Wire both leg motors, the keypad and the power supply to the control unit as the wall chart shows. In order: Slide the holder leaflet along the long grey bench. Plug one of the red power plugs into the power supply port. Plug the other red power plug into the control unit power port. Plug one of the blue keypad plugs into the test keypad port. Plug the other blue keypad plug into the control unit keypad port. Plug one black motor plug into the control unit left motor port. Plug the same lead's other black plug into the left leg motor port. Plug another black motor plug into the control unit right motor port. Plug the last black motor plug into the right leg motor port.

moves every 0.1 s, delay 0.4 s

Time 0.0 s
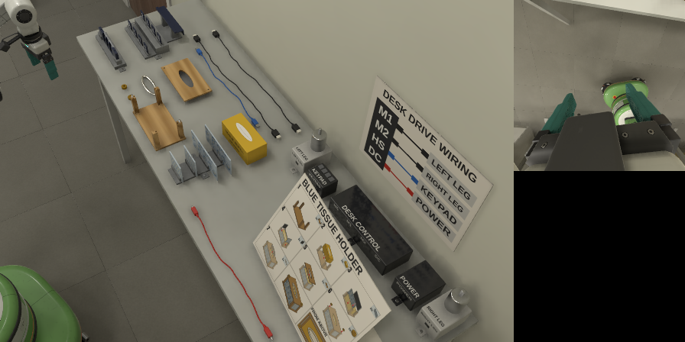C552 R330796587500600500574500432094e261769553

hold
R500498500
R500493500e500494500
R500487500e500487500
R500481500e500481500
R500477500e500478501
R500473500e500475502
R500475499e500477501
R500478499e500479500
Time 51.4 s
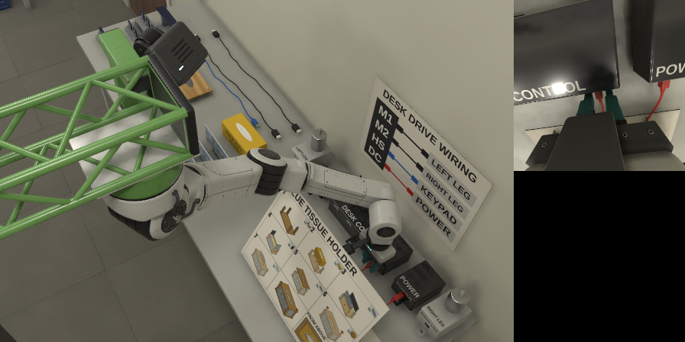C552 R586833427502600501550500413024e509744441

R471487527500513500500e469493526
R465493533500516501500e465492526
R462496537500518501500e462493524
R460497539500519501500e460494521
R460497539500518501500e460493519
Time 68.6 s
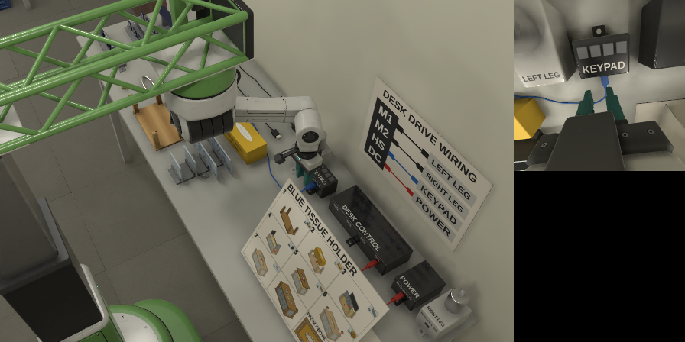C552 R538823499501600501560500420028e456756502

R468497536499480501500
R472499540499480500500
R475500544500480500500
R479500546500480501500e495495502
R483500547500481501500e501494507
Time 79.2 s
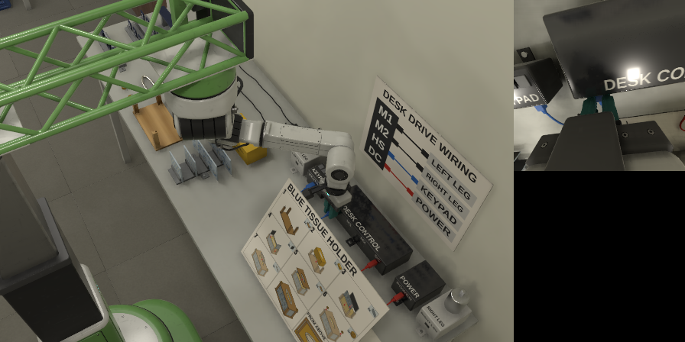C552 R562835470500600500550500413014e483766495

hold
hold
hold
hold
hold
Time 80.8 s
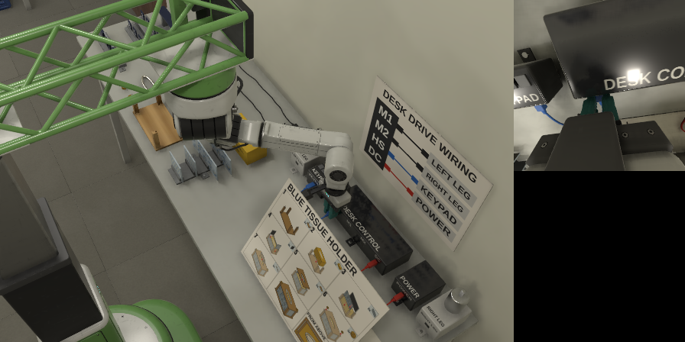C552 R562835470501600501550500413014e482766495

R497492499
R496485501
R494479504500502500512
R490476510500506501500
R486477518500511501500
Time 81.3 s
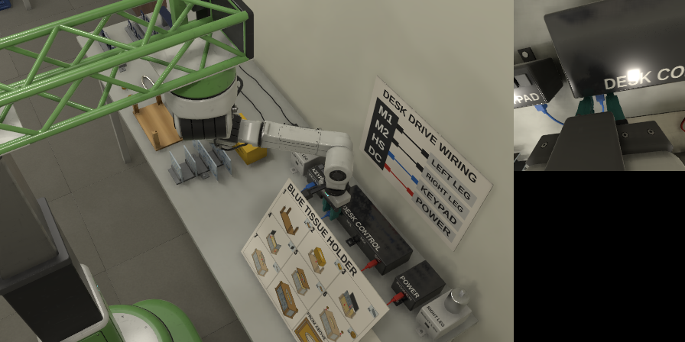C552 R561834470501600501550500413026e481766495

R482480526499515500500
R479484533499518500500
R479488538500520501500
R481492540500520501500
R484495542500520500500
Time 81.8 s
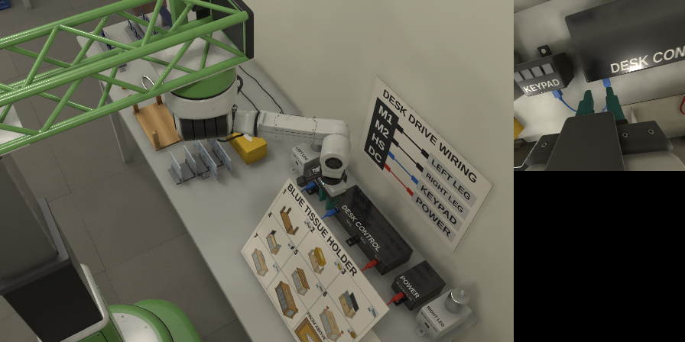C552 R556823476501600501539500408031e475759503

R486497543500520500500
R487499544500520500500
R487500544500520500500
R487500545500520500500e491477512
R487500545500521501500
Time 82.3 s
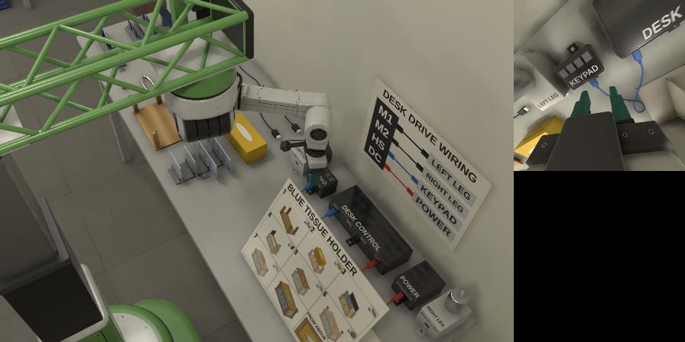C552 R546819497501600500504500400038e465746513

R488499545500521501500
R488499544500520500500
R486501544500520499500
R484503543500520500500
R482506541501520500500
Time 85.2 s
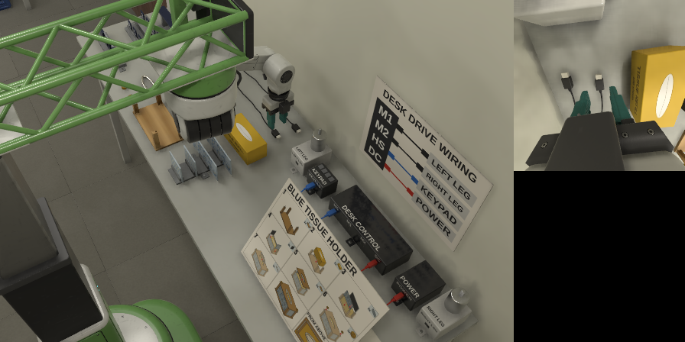C552 R523830557500600500416500445038e459733520

R500510500
hold
R500501500
hold
hold
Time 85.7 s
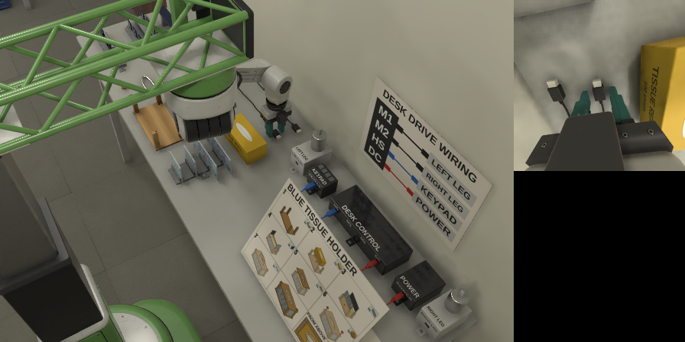C552 R522841558500600500414500448038e464740517

R500500500500500500462
hold
hold
hold
hold
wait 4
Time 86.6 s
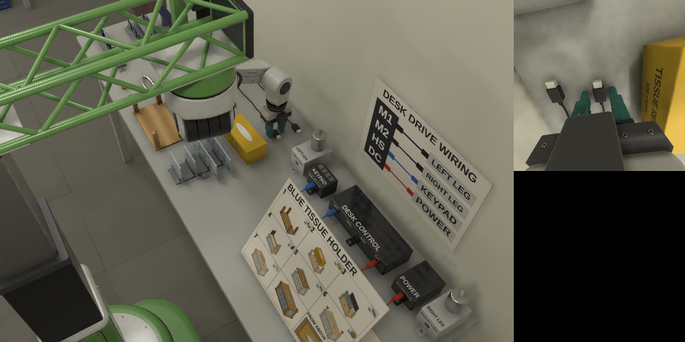C552 R522841558500600500414500448028e464740517

hold
R500495499
R500489499
R503481496500498500500e491488505
R506474491500494500500e490484507
R511467484500490500500e488482507
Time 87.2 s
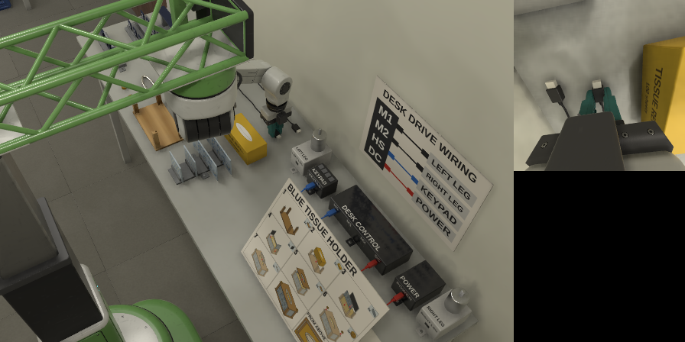C552 R522841558500600500414500448019e464740517

R515463477499486500500e490483507
R519463470499483500500e493484506
R520464466499481500500
R520471462499481500500
R518479458499480500500
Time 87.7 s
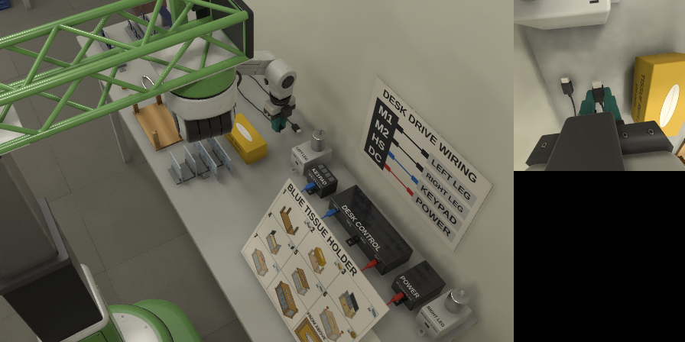C552 R526827552500600501422500437019e459732520

R517487452499480500500
R515493449500480500500e505508498
R514498447500480500500e508511497
R513499446499480500500
R513499445499480500500
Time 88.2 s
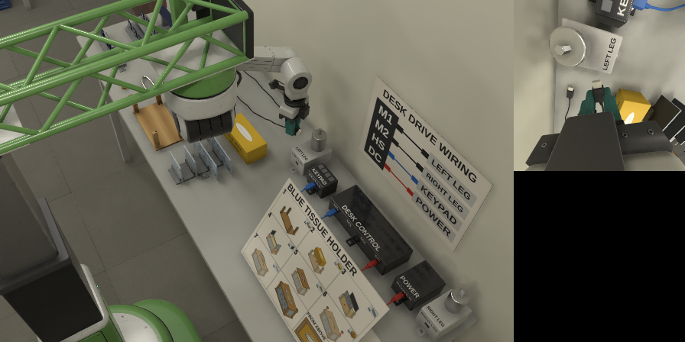C552 R536813531500600500449500414019e457729521

R513499446500480500500
R514499446500480500500
R514500446500480500500
R514503447499481500500
R515506449499481500500
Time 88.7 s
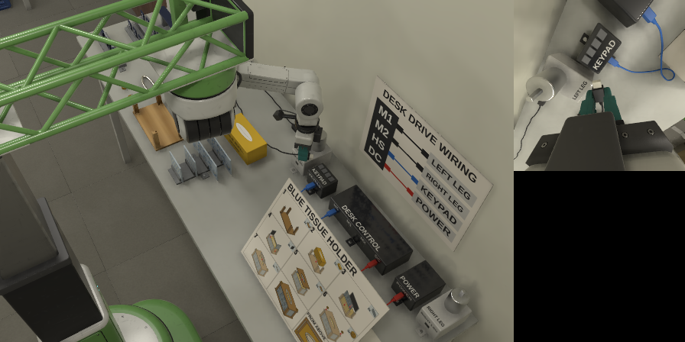C552 R543812502501600500483500401019e463738518

R517512453500481500500
R520518455500482500500
R522525458500482500500
R523528460500483500500e527527470
R521529466500485500500e523523471
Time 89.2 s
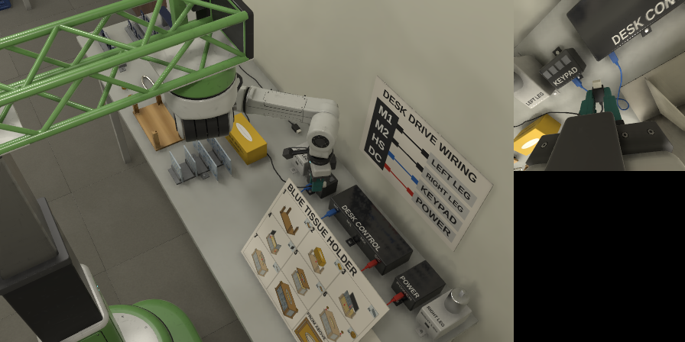C552 R551815475501600500518500402019e474753509

R519527472500487499500e518519473
R515523482500491499500
R511518490501495499500
R507512497
R504506499500499500500
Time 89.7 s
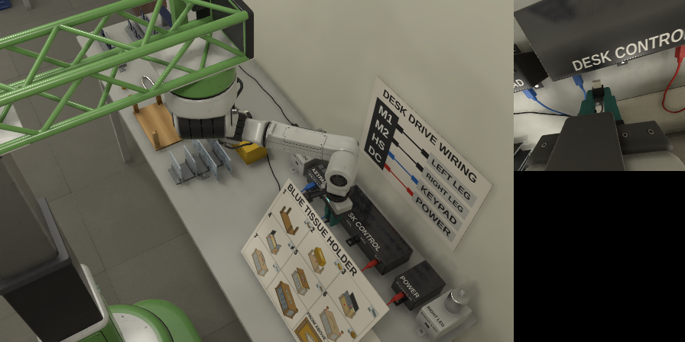C552 R562829456500600500546500411019e487767493

R502502501
hold
hold
hold
hold
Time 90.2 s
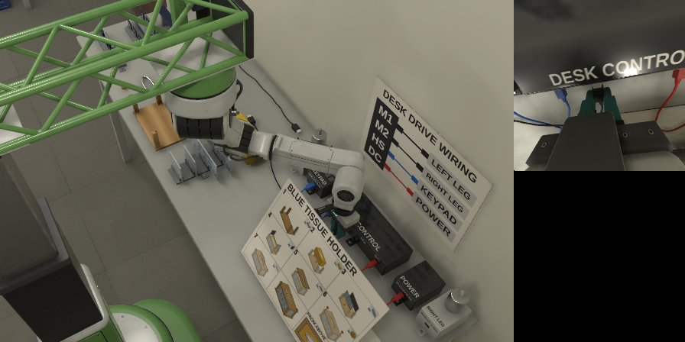C552 R566835454501600501550500413019e490769489

R500500500
R501500501
R503500502
R505500503
R505500503
R505499503
R505499503
R506499503
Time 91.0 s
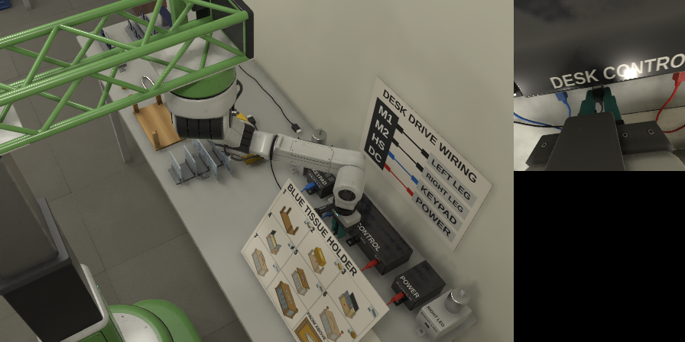C552 R567835455501600501550500413019e491769489

R507499504
R508499505
R509500505
R508500505
R508499505
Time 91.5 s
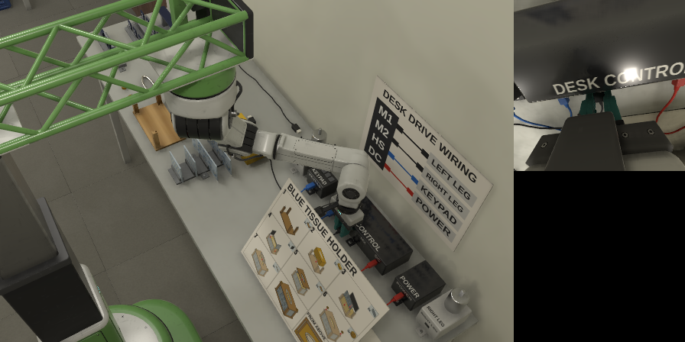C552 R569835455499600500550500413019e493769489

R509500506
R500500500500500499500
R501500500501500498500
hold
hold
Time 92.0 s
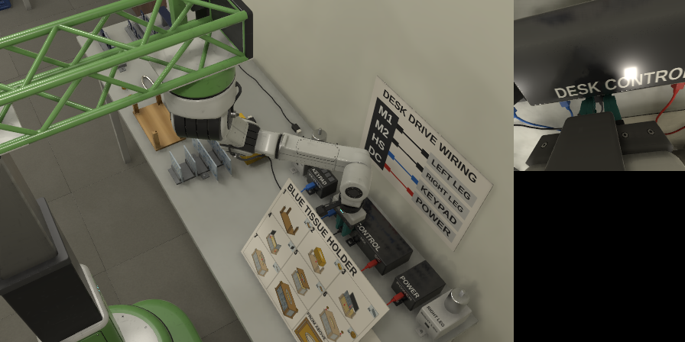C552 R570835456498600500550501413019e495768489

hold
hold
R500499500500500498500
R499499499
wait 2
R500500500
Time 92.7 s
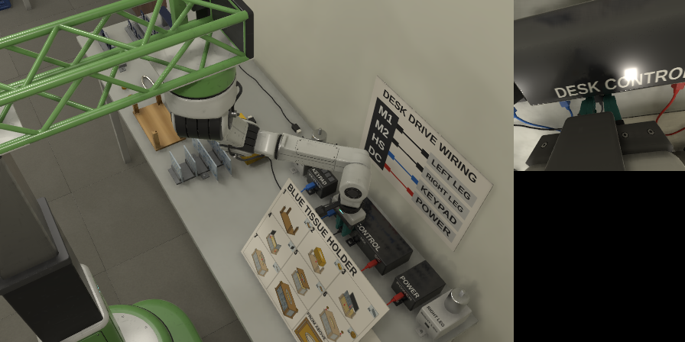C552 R570835456500600500550501413019e493769489

hold
hold
hold
R500500500500500500512
hold
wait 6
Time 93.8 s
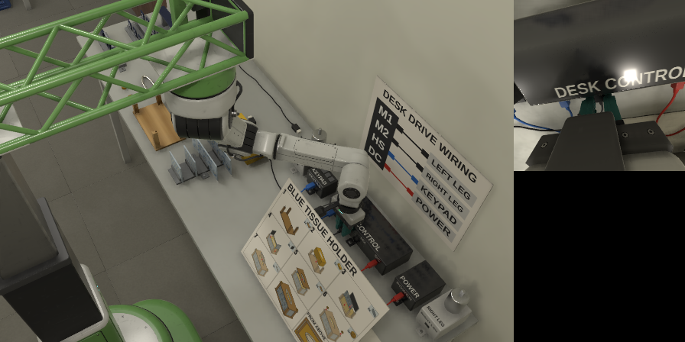C552 R570835456501600500550500413019e493769489

R499498499
R498494499
R496488500500499500500
R494482502500498500500
R491479507500496500500
R485478515500493500500
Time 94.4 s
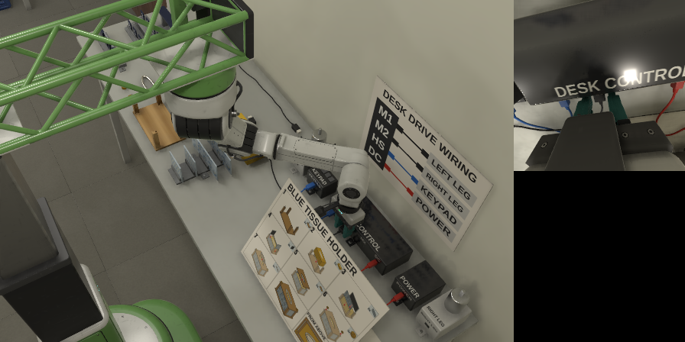C552 R569834456501600500550500413031e493769489

R478480524500489500500
R471484533500486501500
R467489540500484501500
R465494543500483501500
R465497544500483500500e457490507
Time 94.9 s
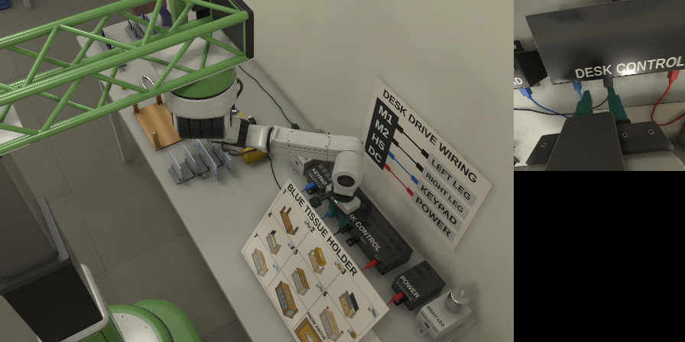C552 R563824462502600501559500419031e485767493

R465498544500483500500
R464499544500483501500
R464500544500483501500
R465501545500483501500
R465501545500483500500
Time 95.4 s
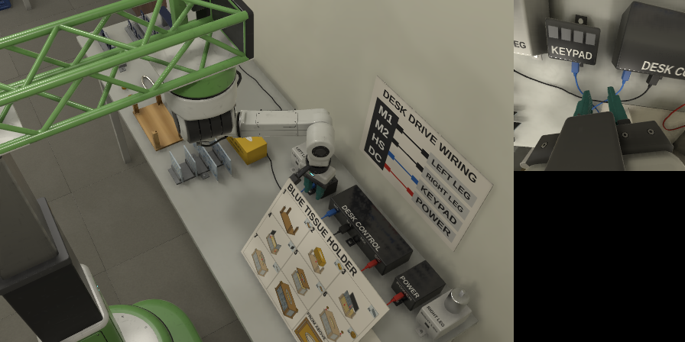C552 R545821484501600501580500441031e462763497

R464500545500483500500
R464499544500484500500
R466500545500484500500
R469500546500484500500
R473500549500484500500e492491504
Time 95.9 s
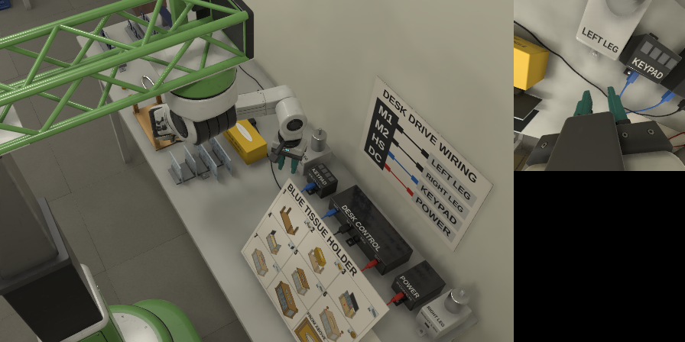C552 R526821508500600501595500468031e444758494

R478500551500484500500
R482500553500485501500
R485499553500486500500
R487499555500486500500
R487499555501486500500e516487522
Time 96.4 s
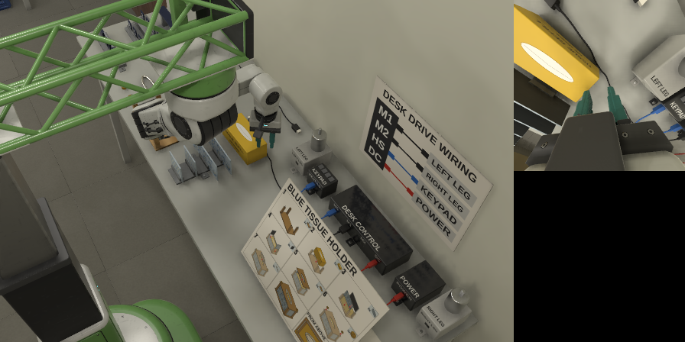C552 R510821533500600500600500497031e437754494

R489499553501486500500e517485523
R490499547501488500500
R492500538501491500500
R494500526501493500500
R496499516501496500500
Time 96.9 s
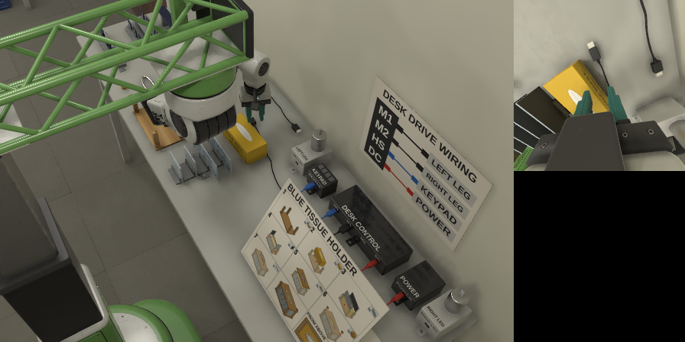C552 R503821562500600500597500523031e445749504

R499499507
hold
R500500500500500500500
hold
hold
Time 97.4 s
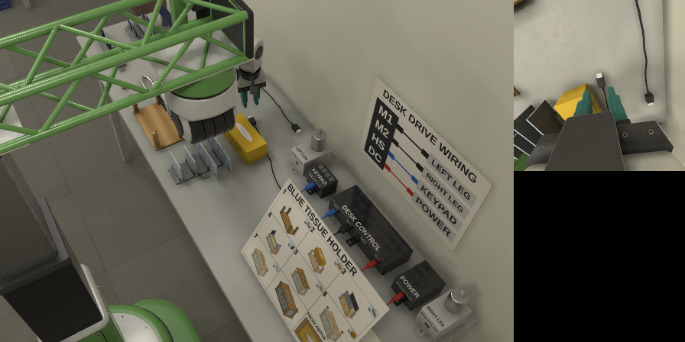C552 R500821574500600500594500534031e451745510

R503504497500498500505
R505509494500496500500
R506517492500494500500
R506523492500494500500
R505529494500496500500
